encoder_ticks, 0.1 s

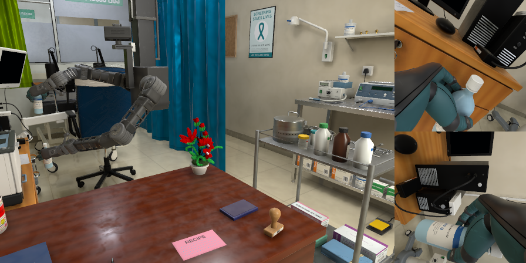R joints 105 33 -101 99 -139 98 -147, 625 -220 375, 15 -79 -59, 98 18 0, 40, tips 15 11 124, 22 67 126, 4 65 125, -13 61 121. L joints 41 9 -71 65 -22 -16 145, 628 -136 51, 22 -89 -40, -97 -24 1, 36, tips 15 -13 124, 21 -62 125, 4 -66 126, -12 -66 121. Torso joints 210. Base. Camera 656 1712 618, -50 -82 -26, -85 52 0
3246,2419,898,3175,472,3160,381,40,15,11,124,22,67,126,4,65,125,-13,61,121,2518,2154,1246,2784,1793,1864,3700,36,15,-13,124,21,-62,125,4,-66,126,-12,-66,121,210,0,0,2048

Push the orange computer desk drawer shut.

3246,2418,899,3173,472,3159,380,25,16,44,117,20,50,120,5,54,121,-12,58,120,2522,2155,1243,2780,1799,1870,3699,21,15,-44,117,20,-46,119,5,-57,122,-12,-64,120,210,0,0,2048
